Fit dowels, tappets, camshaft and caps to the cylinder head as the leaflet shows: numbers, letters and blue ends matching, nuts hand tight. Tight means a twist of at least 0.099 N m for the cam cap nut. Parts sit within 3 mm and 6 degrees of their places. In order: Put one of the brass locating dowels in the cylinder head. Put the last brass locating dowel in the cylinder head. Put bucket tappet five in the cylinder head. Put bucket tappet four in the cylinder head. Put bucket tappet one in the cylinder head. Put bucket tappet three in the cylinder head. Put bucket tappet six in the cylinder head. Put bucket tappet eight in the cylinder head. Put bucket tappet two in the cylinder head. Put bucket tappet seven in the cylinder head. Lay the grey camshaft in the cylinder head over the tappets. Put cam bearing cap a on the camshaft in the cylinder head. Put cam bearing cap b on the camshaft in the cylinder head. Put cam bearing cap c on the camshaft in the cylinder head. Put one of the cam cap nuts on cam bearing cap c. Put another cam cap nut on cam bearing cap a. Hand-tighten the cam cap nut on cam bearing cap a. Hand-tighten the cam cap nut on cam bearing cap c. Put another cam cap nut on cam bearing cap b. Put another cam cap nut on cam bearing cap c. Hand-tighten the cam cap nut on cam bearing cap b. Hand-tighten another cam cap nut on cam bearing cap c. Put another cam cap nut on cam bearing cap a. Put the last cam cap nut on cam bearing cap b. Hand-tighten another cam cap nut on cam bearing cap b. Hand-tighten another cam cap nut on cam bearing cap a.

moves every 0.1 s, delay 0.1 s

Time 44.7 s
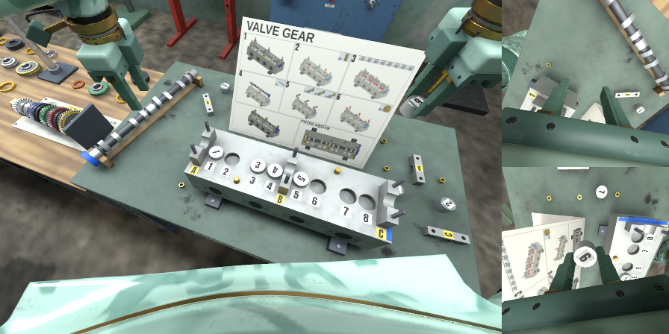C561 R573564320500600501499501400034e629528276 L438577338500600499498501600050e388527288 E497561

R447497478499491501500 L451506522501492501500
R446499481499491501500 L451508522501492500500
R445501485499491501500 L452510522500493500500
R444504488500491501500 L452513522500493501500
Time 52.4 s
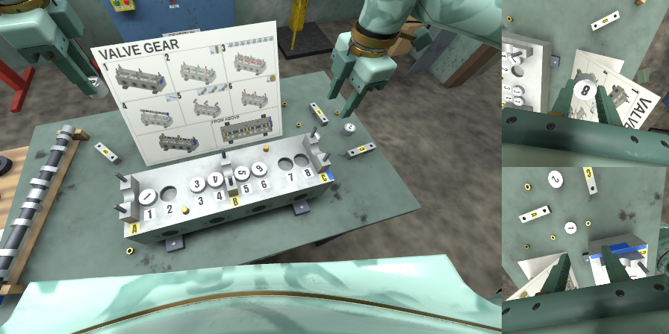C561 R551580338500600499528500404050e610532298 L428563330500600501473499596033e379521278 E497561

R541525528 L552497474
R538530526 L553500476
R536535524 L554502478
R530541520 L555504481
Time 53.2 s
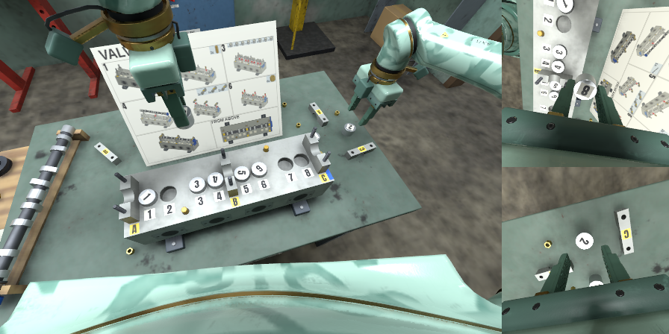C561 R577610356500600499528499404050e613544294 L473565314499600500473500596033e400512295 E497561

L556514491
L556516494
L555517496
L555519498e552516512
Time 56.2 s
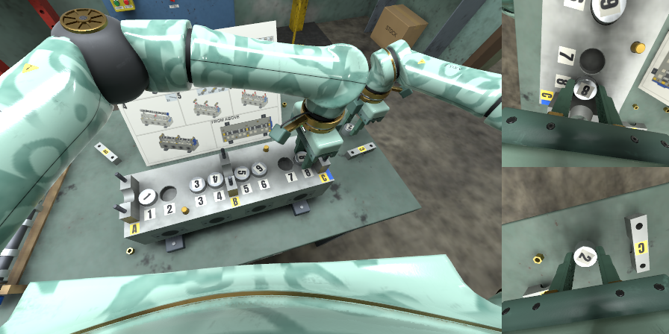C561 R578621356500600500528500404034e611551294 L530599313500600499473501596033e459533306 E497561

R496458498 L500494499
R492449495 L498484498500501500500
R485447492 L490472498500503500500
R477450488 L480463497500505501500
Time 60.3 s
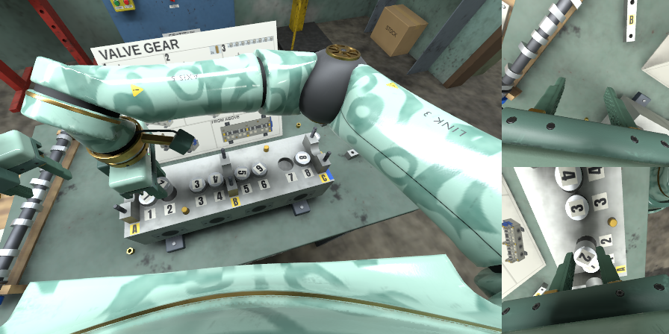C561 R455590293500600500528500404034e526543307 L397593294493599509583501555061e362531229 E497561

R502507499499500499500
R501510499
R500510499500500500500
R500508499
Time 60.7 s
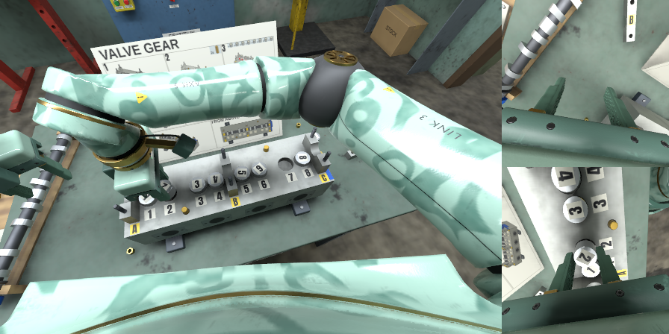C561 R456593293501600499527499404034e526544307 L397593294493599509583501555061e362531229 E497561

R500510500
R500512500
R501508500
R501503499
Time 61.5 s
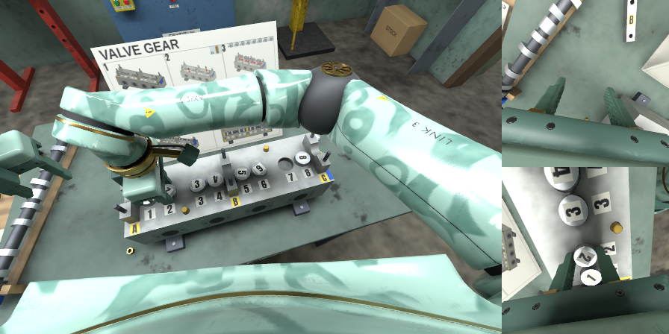C561 R456598293501600500527500404034e527548306 L397593294494599509584501554061e362531229 E497561

R500492499 L469507492501516500500
R502483501 L468510492502516501500
R512472507 L468511492502515501500
R523465514 L469512492502515501500e504500480
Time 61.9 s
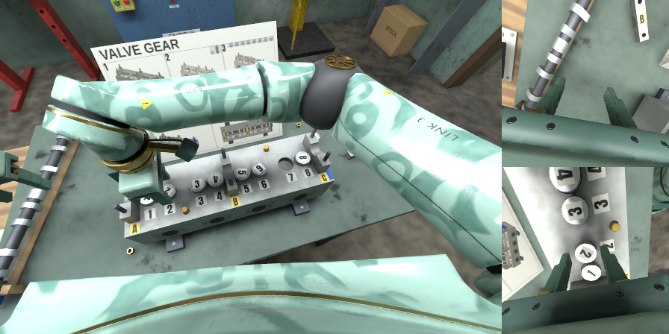C561 R457594293501600500527500404046e527546307 L383597291496599512594500534061e363529218 E497561

R534467520e532482515 L469514493502516501500
R542473524e540486515 L470516493502516500500
R546479527 L474519493501513500500
R547482528500500499504 L480519495501510501500
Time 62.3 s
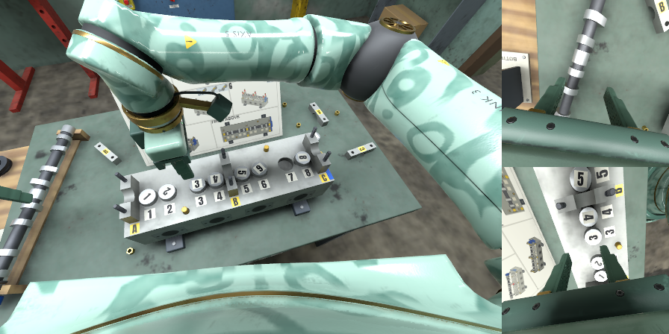C561 R472580302500600500527500404046e540538313 L370604288499599515599499512061e364529211 E497561

R548486528 L488512497501506501500
R549489528
R550491529
R550493529 L501499499
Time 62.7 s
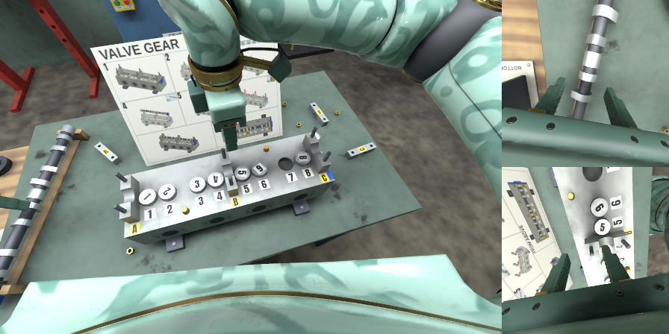C561 R492575314500600500527500404050e561533316 L366608287500599516600500505061e364529210 E497561

R549496529
R549499529
R550502529
R550505528
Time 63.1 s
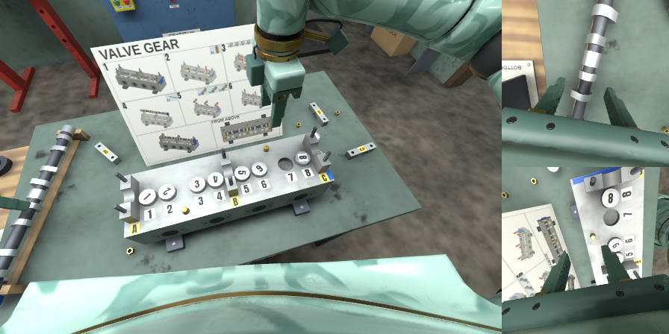C561 R513574327500600500527500404050e581530313 L366608287500599516600500505061e364529210 E497561

R549509528
R547512528
R545519526
R542526524
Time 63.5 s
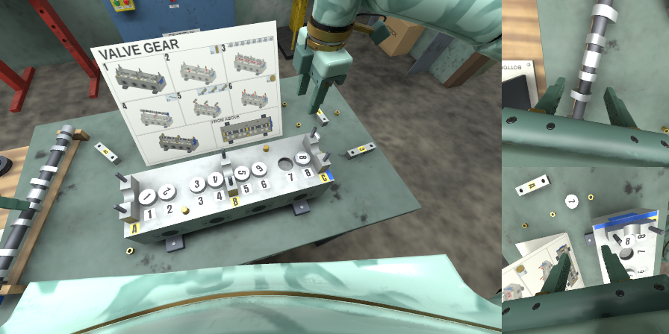C561 R533578339500600500527500404050e596531307 L366608287500599516600500505061e364529210 E497561

R536534521
R529542516
R518550510
R508553504
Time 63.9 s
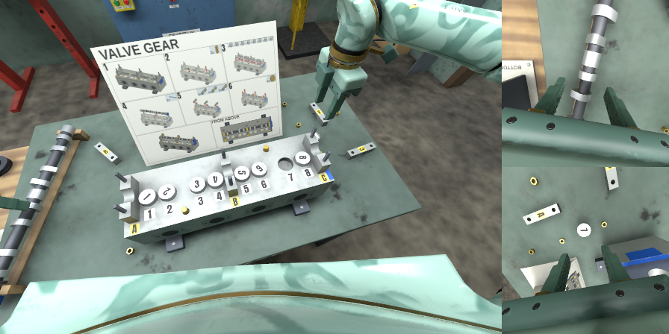C561 R547594347500600499527499404050e604537303 L366608287500599516600500505061e364529210 E497561

R502550500
R500542499
R499525499
hold
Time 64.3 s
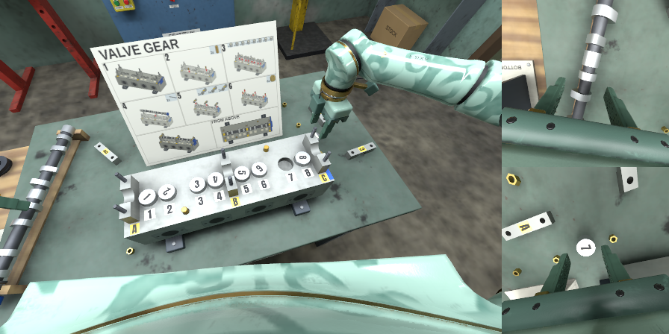C561 R549614348501600500527499404050e603548301 L366608287499599516600500505061e364529210 E497561

R499500499
hold
hold
hold
L500500501
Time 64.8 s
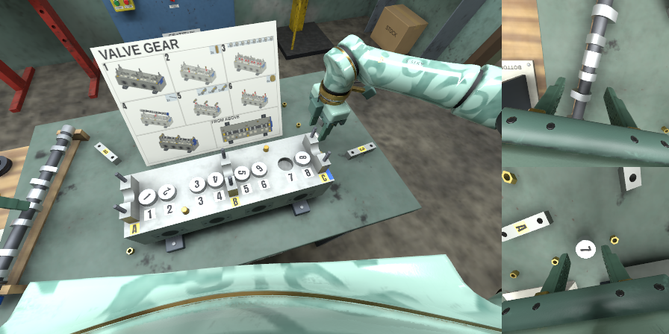C561 R549615348501600500527500404050e603550301 L366608287499599516600500505061e364529210 E497561

R499499499
hold
hold
hold
R500507500500499501500 L502499497499500500500
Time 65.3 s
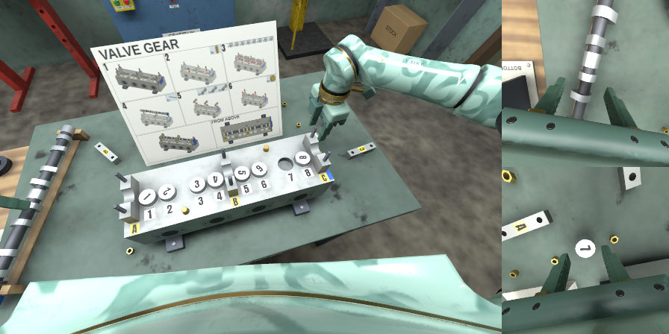C561 R548614348501600500527500404050e603550301 L366608287499599516600500505061e364529210 E497561

R500514499 L503499494
R500516499 L502503495
R500513499 L500510498
R500509500 L500518500
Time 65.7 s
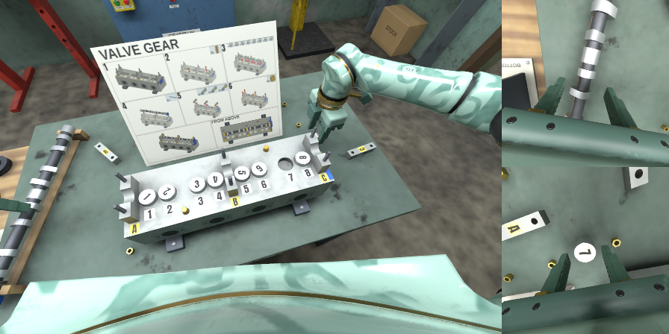C561 R548619348500600500528500404050e602552301 L367609285499599515600500505061e364528209 E497561

R500505500500500500460 L500523500
R500501500500500500460 L500523499
R500499499500500500460 L500521499
R500499499500500500490 L501514500
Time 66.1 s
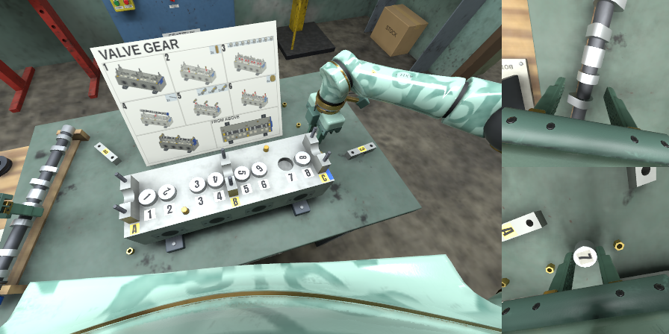C561 R548622348500600500528500404034e602554300 L367618285500599515600500505061e364530213 E497561

R501499500500500500490 L500506500
R501499500500500500490
hold
L500499499500500500460
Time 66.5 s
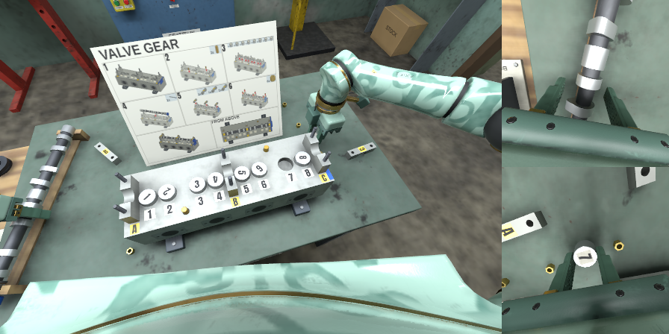C561 R548622348500600500528500404034e602553300 L367622285500599515600500505061e363530215 E497561

L500499500500500500460
L500500500500500500460
L500500500500500500471
hold
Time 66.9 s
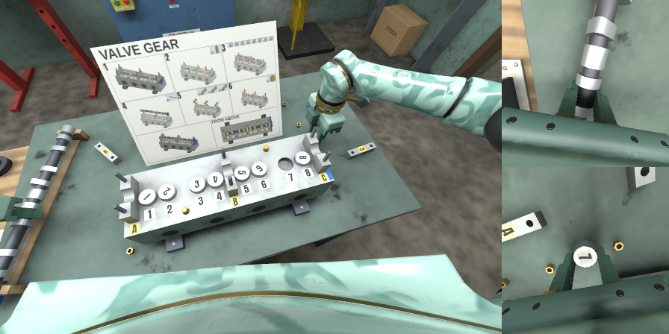C561 R548622348500600500528500404034e602553300 L367621285500599515600500505023e363530215 E497561

hold
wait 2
R500488500 L500497500502500501500
R499475500 L500493500504500501500
R499460498 L500488500506500501500
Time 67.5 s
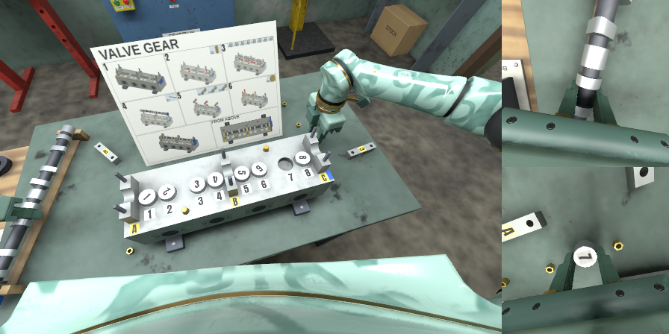C561 R548620348500600500528500404034e602553300 L367621285499599516600500505023e363530214 E497561

R498452496 L500482500507500500500
R497448493 L501473501505500500500
R495448490 L502465502504499500500e505495483
R491449486 L506451503503497501500e506495480
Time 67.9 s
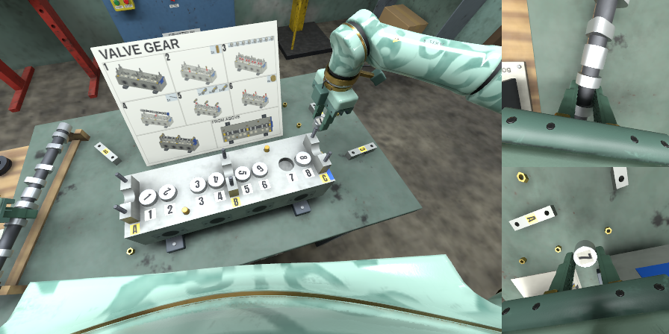C561 R547601346500600500528500404034e605543301 L367617285499598521600500504023e365528210 E497561

R487452482 L511444505504493501500e506494482
R484456477 L518448509504488500500e503495491
R480460472 L524456512504485500500
R476468467 L527463514504484501500
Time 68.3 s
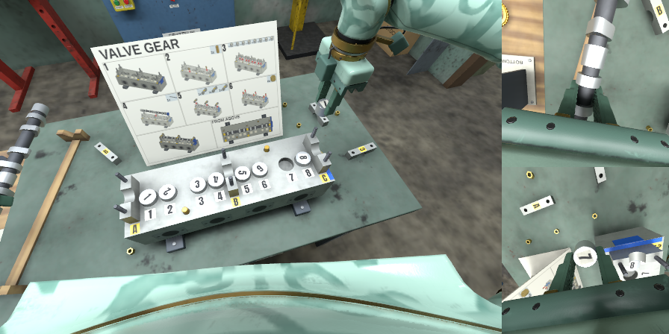C561 R542581339500600500528500404034e605533302 L371598287496598520599500516023e366526206 E497561

R473478463 L528468514504483501500
R470492460 L528471514503483500500
R470506459 L528474514503483500500
R474523464 L528477514503483501500
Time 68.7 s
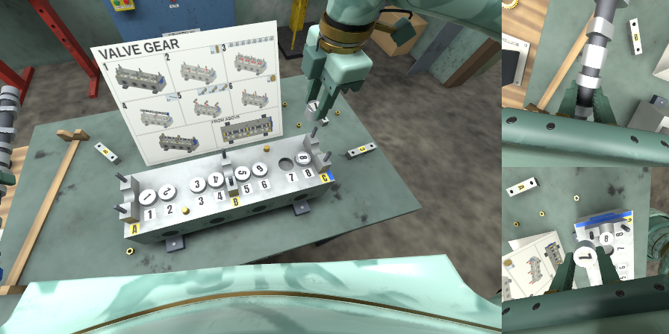C561 R530571324500600500528500404034e600529305 L382587292490598519590501543023e364526214 E497561

R480535471 L528479514503483501500
R488539481 L529481514502484501500
R494536489 L529482514502484501500
R498522495 L529484514503483501500
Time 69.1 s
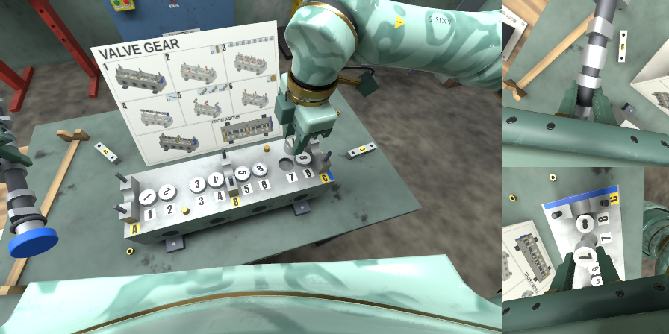C561 R521584312501600500528500404034e593538308 L393580298485598516575501566023e362530229 E497561

R500507497 L528485513503483501500e506506544
R501500498 L528487513502483501500
L528488513501483501500
L529491513501484501500
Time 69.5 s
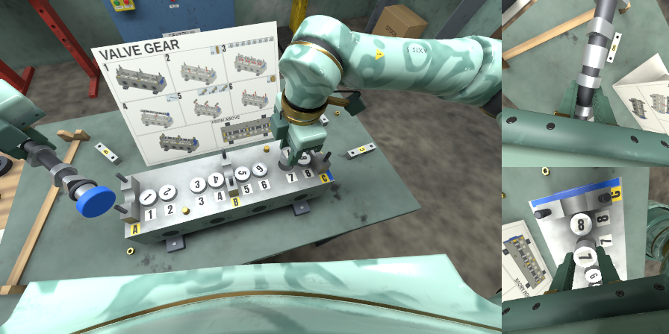C561 R521591311500600500528500404034e593543308 L405577304481597511553501585023e364534247 E497561

L529492513502484502500
L528494512502484502500
L528496512501484501500
L528501512501484501500
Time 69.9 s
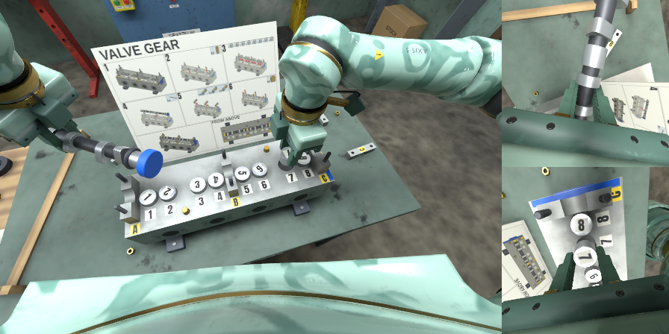C561 R521591311500600500528500404034e593543308 L416577309477597506528501596023e370533265 E497561

L528507511501484501500
L526517510501485501500
L522525508500487501500
L513528504500493502500
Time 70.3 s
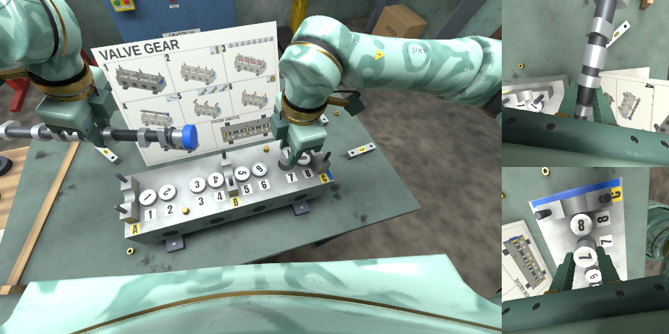C561 R521591311500600500528500404034e593543308 L427583314477597500501500600023e378534277 E497561

L505524501501498502500
L501512498
L500499498500500503500
hold
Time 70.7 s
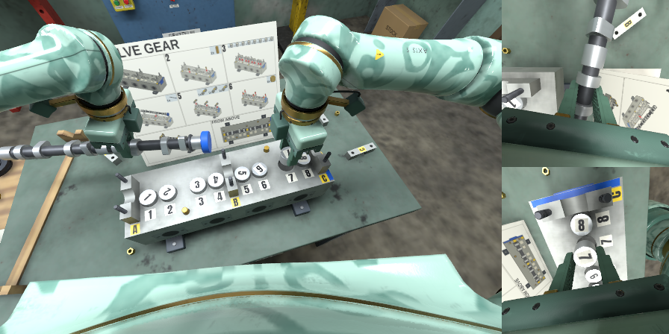C561 R521591311500600500528500404034e593543308 L431595316478598499494500600023e381541280 E497561

hold
hold
L500495498
R501499498
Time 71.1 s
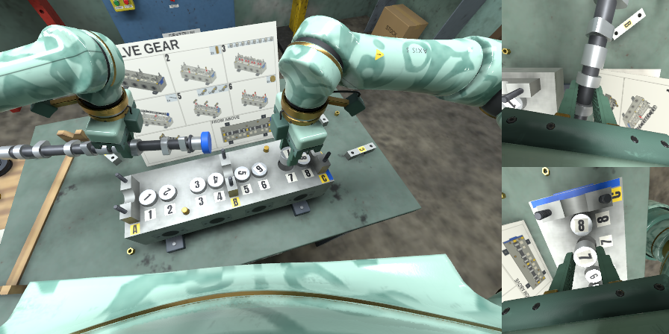C561 R521591311500600500528500404034e593543308 L431595316477597498494500600022e381541280 E497561

hold
R501499498
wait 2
R501500497
R501502497500501500500
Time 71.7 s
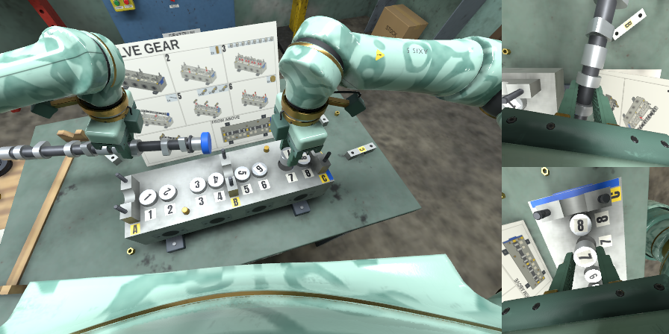C561 R521591311500600500528500404034e593543308 L431595316477597498494500600022e381541280 E497561

R500506497
R500509498
R501509499
R501508499
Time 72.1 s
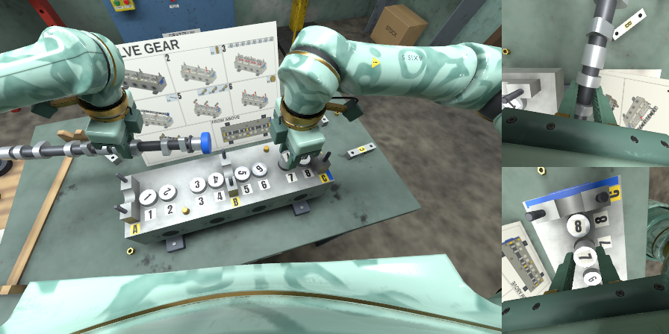C561 R520593311500600499527499404034e593544307 L431595316477597498494500600022e381541280 E497561

R501510498
R500512498
R501508498
hold
